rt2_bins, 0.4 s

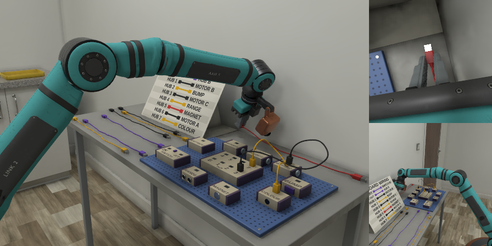R 876 -523 815, 37 29 -88, 83 -53 18, 14. Camera -285 -760 1199, 88 35 -31, 37 -93 0

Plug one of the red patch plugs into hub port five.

0 118 124 158 97 124 175 255
